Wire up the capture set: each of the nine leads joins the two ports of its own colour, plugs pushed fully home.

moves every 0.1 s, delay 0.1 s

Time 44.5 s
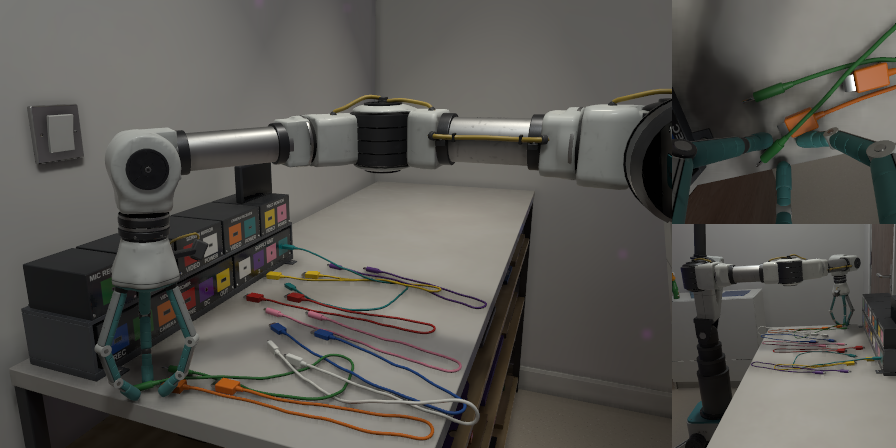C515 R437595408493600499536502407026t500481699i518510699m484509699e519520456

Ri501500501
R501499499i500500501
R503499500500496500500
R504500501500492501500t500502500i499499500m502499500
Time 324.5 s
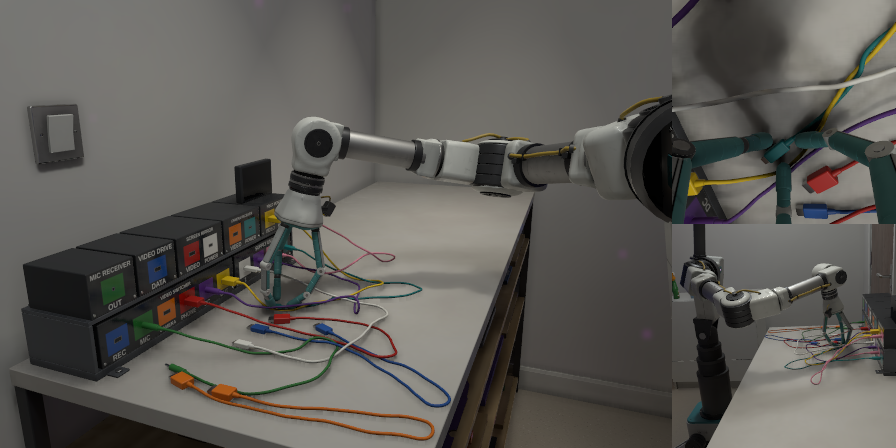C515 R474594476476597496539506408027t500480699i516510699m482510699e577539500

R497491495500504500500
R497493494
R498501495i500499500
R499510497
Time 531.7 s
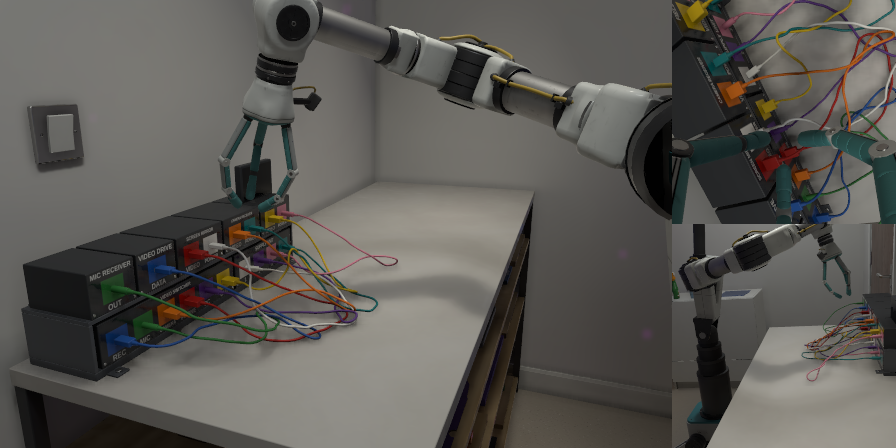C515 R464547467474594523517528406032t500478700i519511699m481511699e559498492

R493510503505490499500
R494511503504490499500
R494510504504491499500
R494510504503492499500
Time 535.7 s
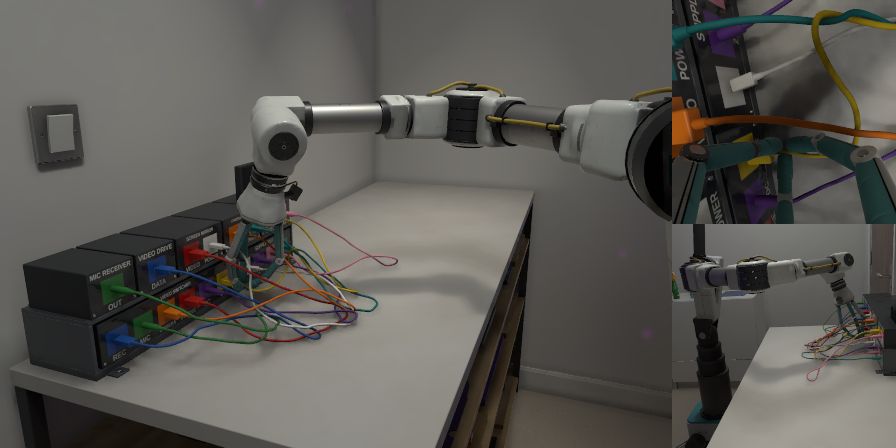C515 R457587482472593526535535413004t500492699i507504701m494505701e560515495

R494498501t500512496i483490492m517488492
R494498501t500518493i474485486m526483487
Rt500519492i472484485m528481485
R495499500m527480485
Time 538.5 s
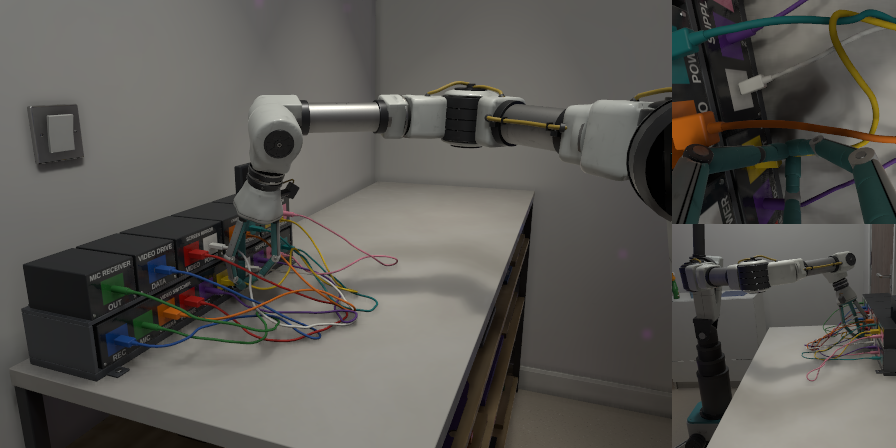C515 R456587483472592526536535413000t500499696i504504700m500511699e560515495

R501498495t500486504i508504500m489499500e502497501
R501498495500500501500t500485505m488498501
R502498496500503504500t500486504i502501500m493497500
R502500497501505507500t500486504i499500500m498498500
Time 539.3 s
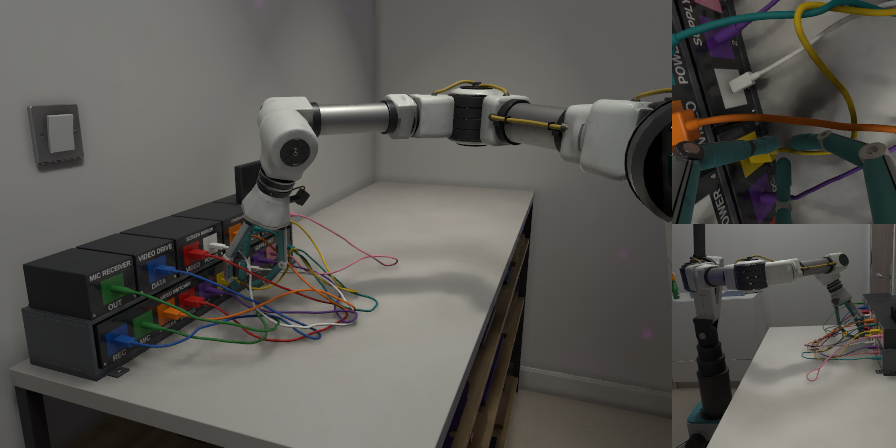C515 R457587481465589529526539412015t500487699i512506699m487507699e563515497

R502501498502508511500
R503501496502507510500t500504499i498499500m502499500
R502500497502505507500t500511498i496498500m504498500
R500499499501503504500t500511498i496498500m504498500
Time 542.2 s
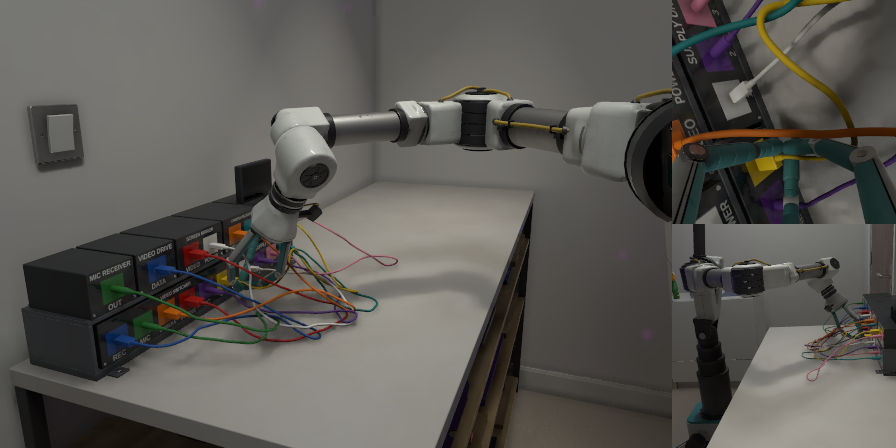C515 R456588482456582537508545411009t500491698i509505699m492510698e566517498

R501496496t500490502i505503501m494498501
R502497497500499500500t500491502i502501500
R502497498500497497500
R501497499499495493500m500499500
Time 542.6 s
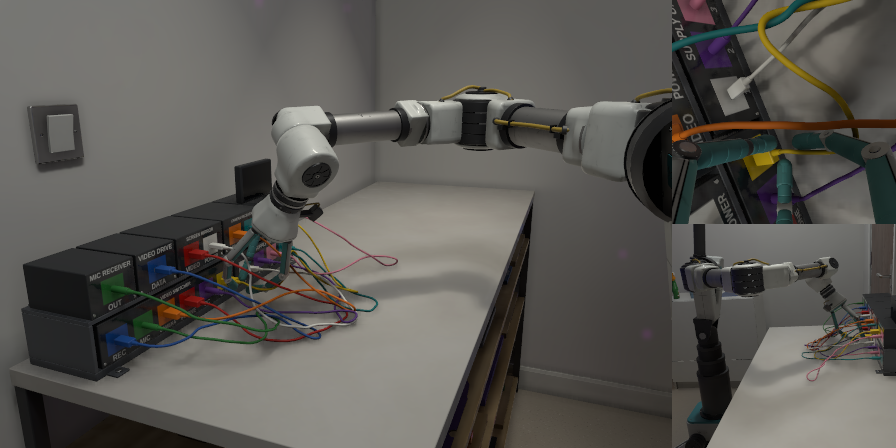C515 R457587481455582537510545411022t500481700i514508699m486508699e566517498

R501497499498493490500t500501500
R501497499498492489500t500504499
R501496499498492489500
R500496499498492489500i499500500
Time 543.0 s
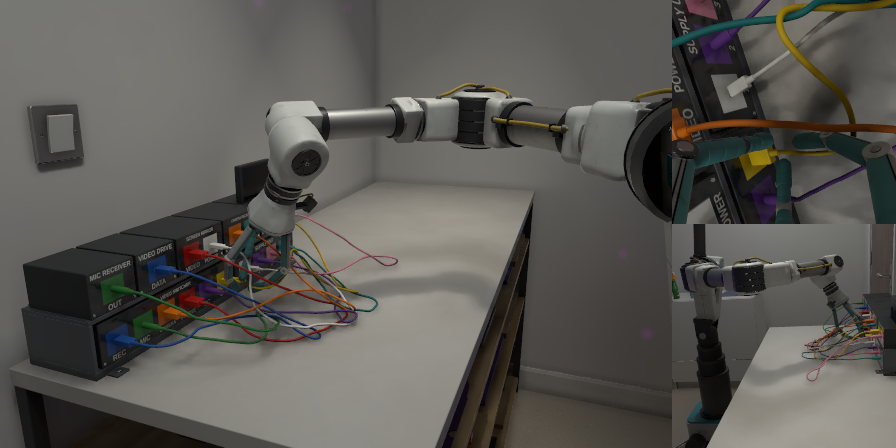C515 R458587481463587531523541412020t500483699i514508699m486508699e564516497

R500497499497492489500t500501500
R500497499498493490500t500501500e492496496
R502493499498495493500
R504488497t500499500i501500500m499500500
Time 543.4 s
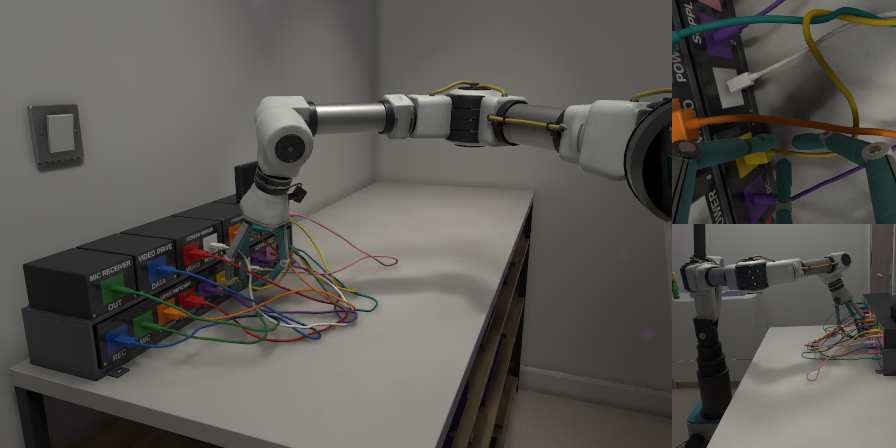C515 R458587481471592526534535413019t500484699i514508699m486508699e561514496

R505485495500499499500
R504482493t500497500i502501500m498501500
R502480492i502501500
R500478490t500497500i503502500m497502500
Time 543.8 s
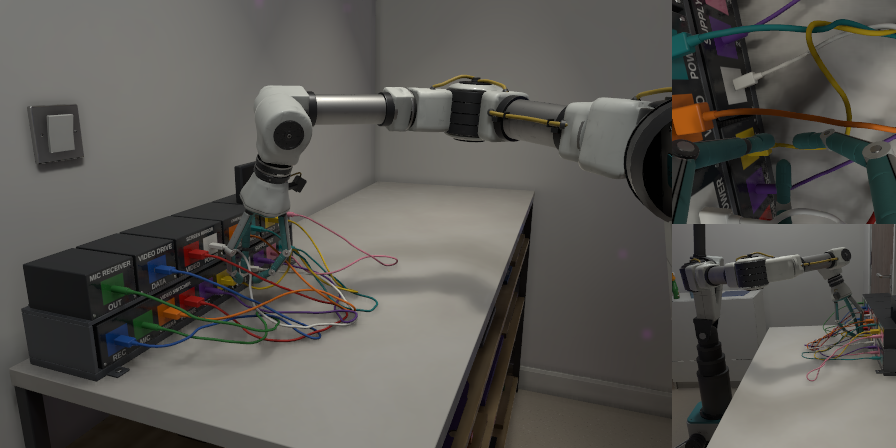C515 R459582479472592526535535413023t500482699i515509699m485508699e562512496

R498476489t500497500i503502500m497502500
R496473488
R495471488t500497500i503502500m497502500
R496470489t500497500
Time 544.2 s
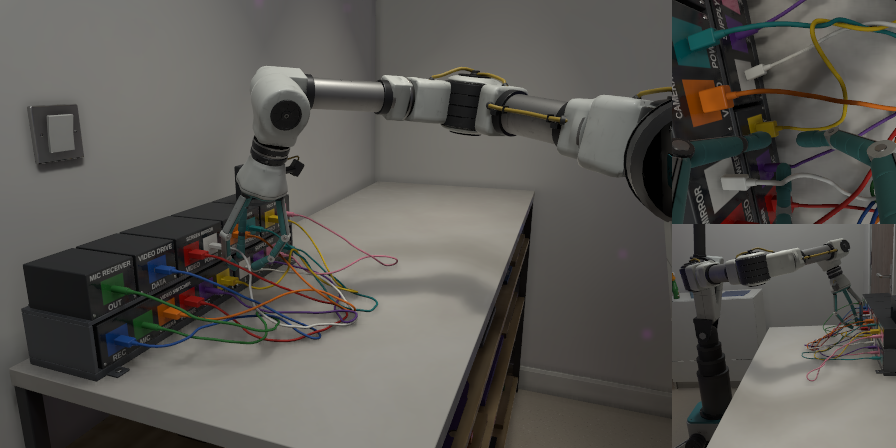C515 R458573476472592526535535413030t500478699i518511699m482510699e560509494

R501469496t500492500i507504500m493504500
R507469504500502501500t500488500i511506500m489506500
R515474514497506504500t500484500i514508500m486508500
R521480521495511508500t500487500i512507500m488507500e534498515
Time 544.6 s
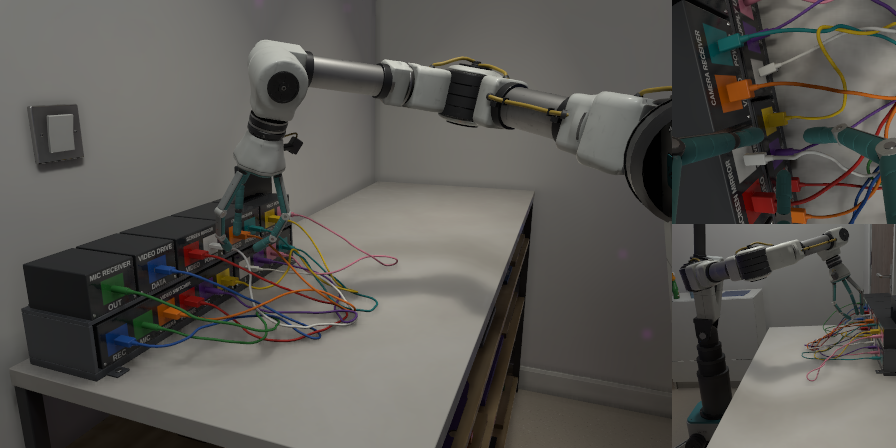C515 R459563477471592526533535412056t500465699i529517699m471517700e561505495

R524487525493515511500t500492500
R523492525492517512500
R522496525492517512500
R520500525492517512500m499501500
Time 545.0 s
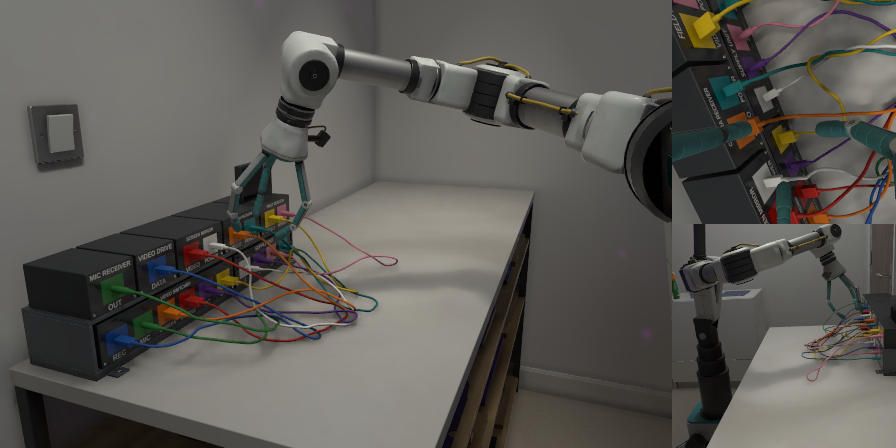C515 R466560485463590523512529405072t500458699i536521699m464521700e575507500

R518505524493515511500
R514508521494512509500
R509507513497507506500
hold
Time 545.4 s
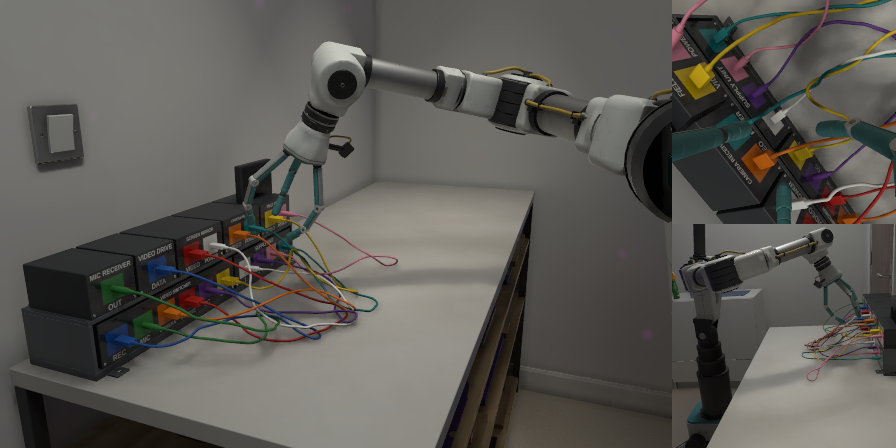C515 R471563493457587523494523403072t500458699i536521699m463521699e586511503

hold
hold
R501506499500501499500
R501514499t500501500i499499500m501499500
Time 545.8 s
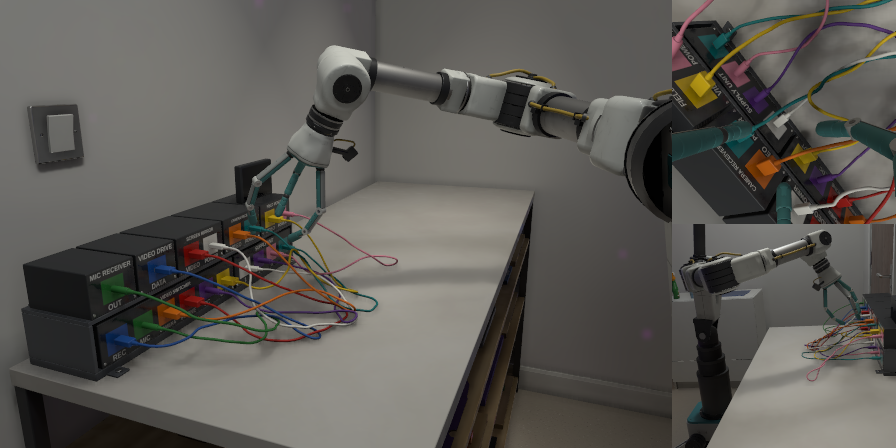C515 R471563494456587523493523403072t500458699i536521699m463521699e587511504

R501521500i500499500m501500500
R500522501500501500500t500503500i498499500m502499500
R498520502t500505499i494497499m506497499
R496518503t500515497i481489496m519489496
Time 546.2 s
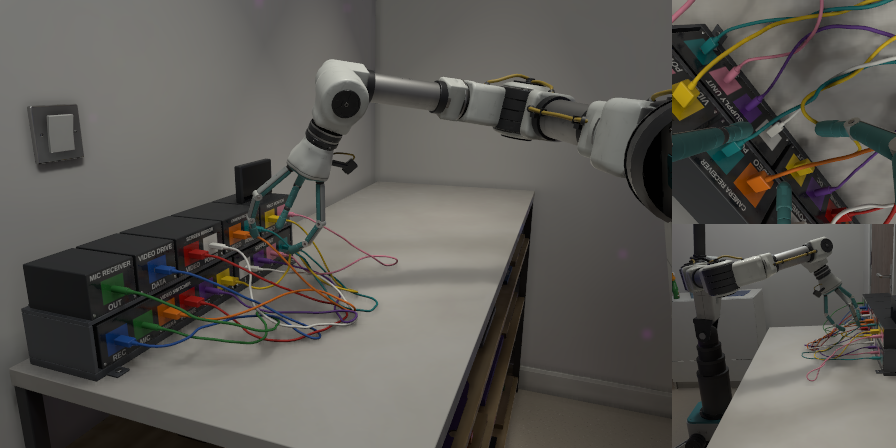C515 R471571494457587524492522403067t500461699i534520699m465520699e587514504

R494515503t500503500i498499500m503498500
R495514502t500512498i486492497m515491497
R495512501t500498502i506504502m496501502e498503500
R494510500t500499501i501501501m499500501e496500499
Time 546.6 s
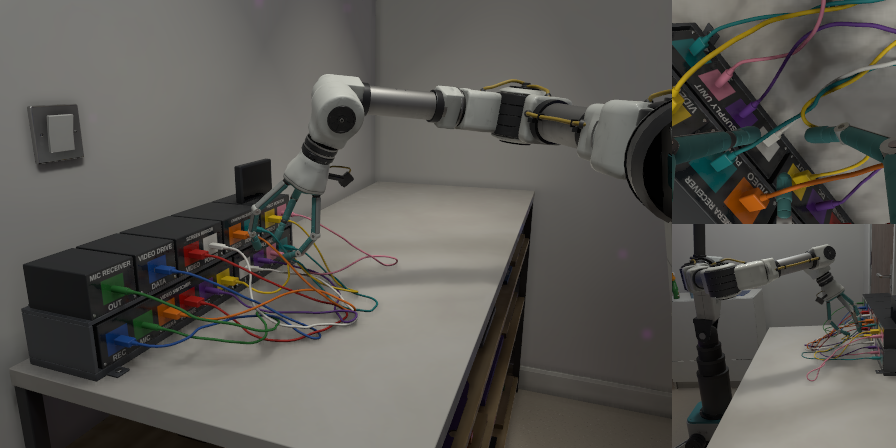C515 R470576496457587524492523403043t500470698i523513697m477514697e586515504

R493509500t500497502e495501499
R493508501t500502500i499500501m501499500
R492510502t500506499i494496499m507496499
R491510502t500519495i476486493m524486493
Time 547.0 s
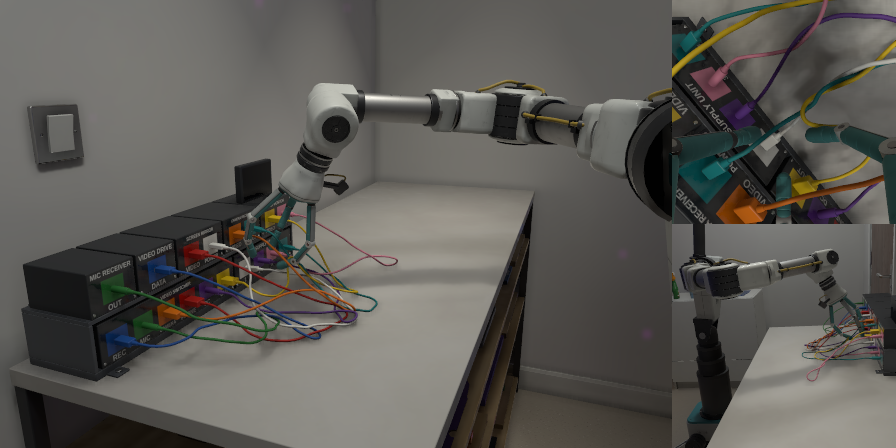C515 R467580496457587524492522403046t500470699i525515699m475514699e584515503

R491510502t500503500i498499500m502499500
R491510503t500507499i492496498m508496498
R491510503t500516496i482490494m518490494
R491510504t500499501i502501502m499501502
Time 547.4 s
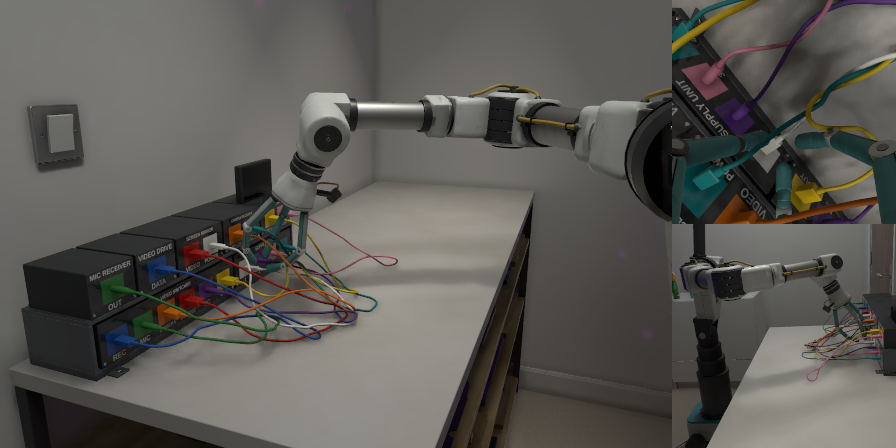C515 R463584498457587524492523403014t500484697i510506695m490506695e581517503

R492510504t500495503i507503504m494504504
R493510504t500490504i513508505m488508505
R496507502
R498503500
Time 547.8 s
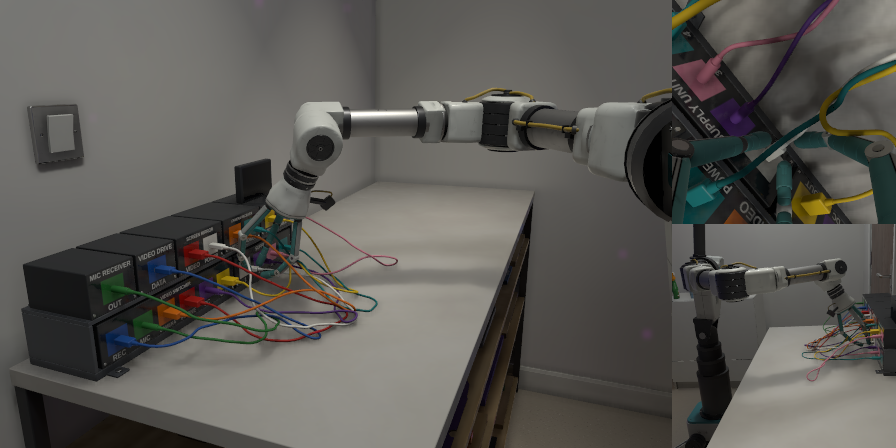C515 R461588499457587524492522403027t500479699i517510699m483510699e579518502

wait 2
Rt500502500i498499500m502499500
Rt500504500i496498500m504498500
hold
Rt500504500i496498500m504498500
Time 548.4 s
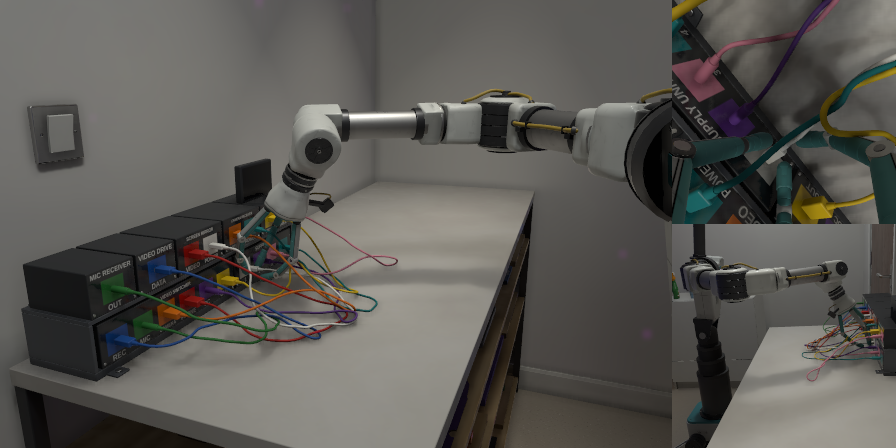C515 R460588500457587524492522403022t500482699i515509699m486509699e578519502

Rt500504500i496498500m504498500
Rt500499500i496498500m504498500
Rt500498500i496498500m504497500
Ri496498500m500499500
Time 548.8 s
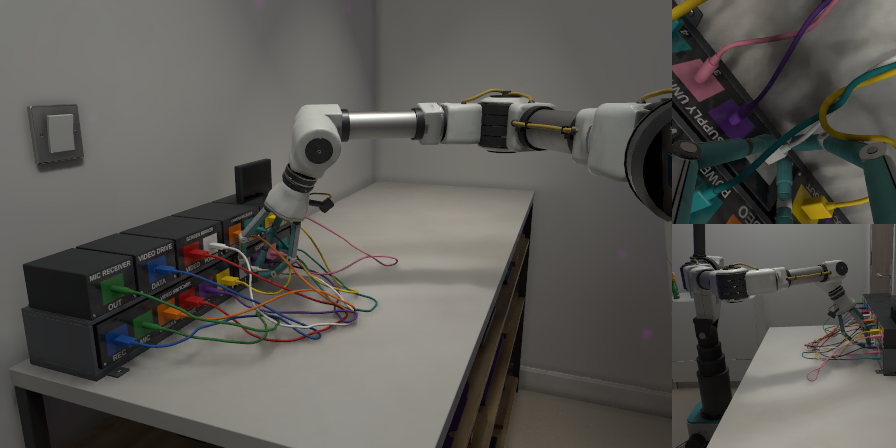C515 R460588500457587524492523403015t500484699i511506699m490507699e578519502

Ri496498500m499500500
Ri496498500
Ri496497500
Rt500504499i496497498m505497498
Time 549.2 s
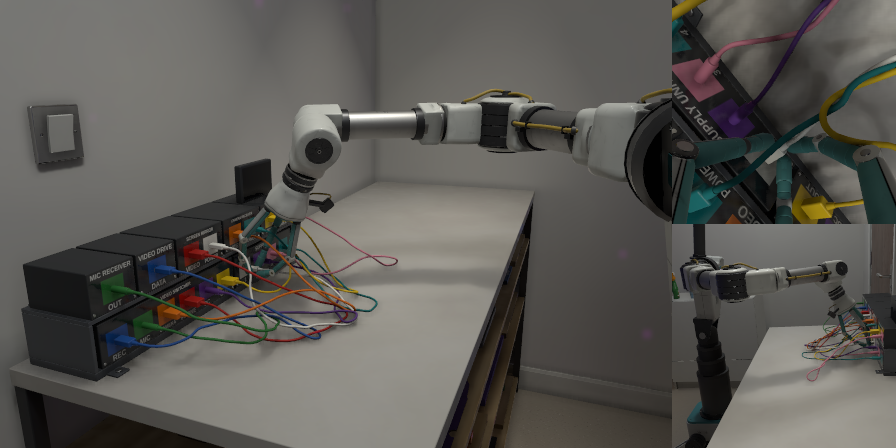C515 R461588499457587524492523403013t500482699i507505700m489506700e579519502

Rt500509497i490494495m512493495
Rt500510497i489493494m512493495
Rt500511497i487492494m513492495
Rt500512496i485491493m514490494
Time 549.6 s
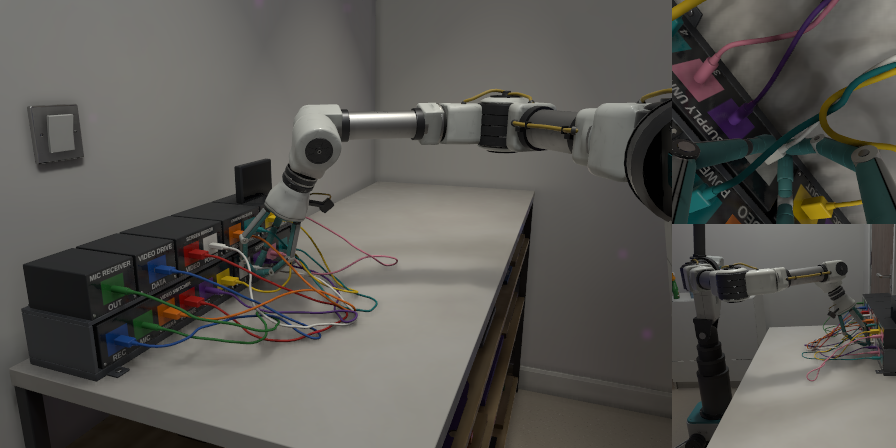C515 R461588499457587524492523403007t500485698i505503698m494506698e579519502

Rt500513496i484490493m515489494
hold
hold
R500498498500501500500t500513496m514488493
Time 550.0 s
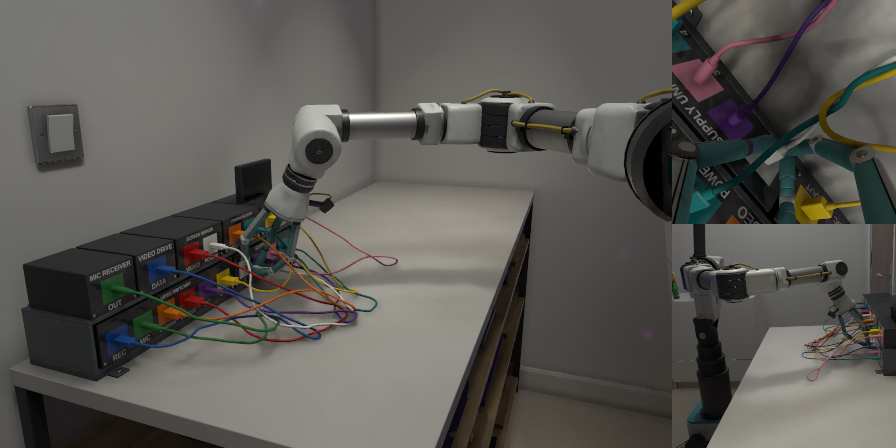C515 R461588500457587524492523403004t500486698i503502698m496506698e579519502

R499497498500503500500
R498497498500504500500
R497497498500505500500
R496498498500505500500t500514496i483491492m514487493
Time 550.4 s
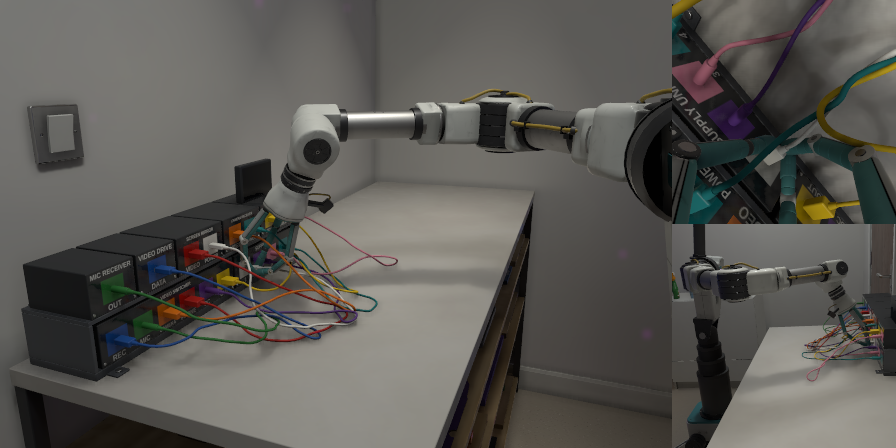C515 R460588500458587526488523403004t500486698i504501698m497507698e577518502

R495498498500505501500t500516494i480490490m516485491
Rt500518494i477489489m518484490
Rt500519493i476490488m518483489
Rm516483490
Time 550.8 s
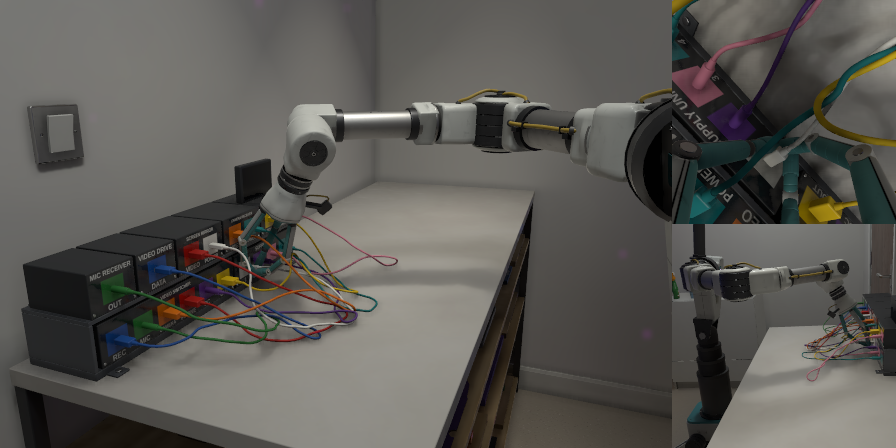C515 R460589500459587527483522404002t500488698i502497697m503507697e576519501

Rm515483490
hold
hold
R499495497t500495502i513512503m483504503
R500495497t500492502i515513503m481505503
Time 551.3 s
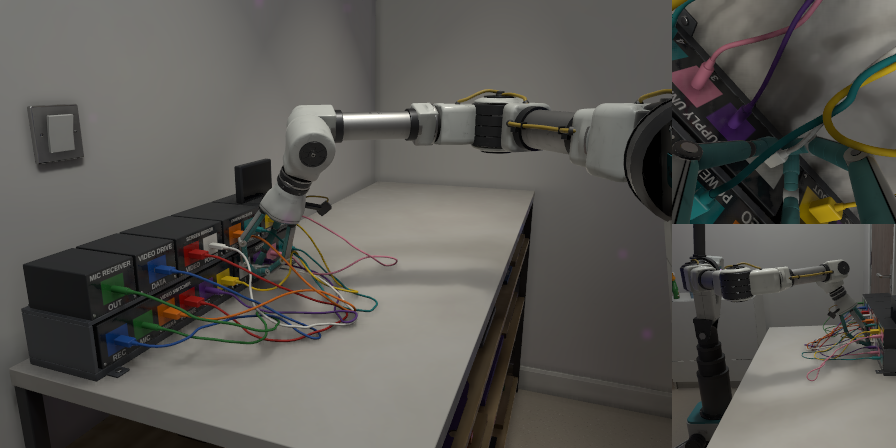C515 R460589500459587527483522404003t500488698i502497697m503507697e575519501

R501495497t500492502
Rt500495501i508506501m490501501
R503499498t500499500
hold
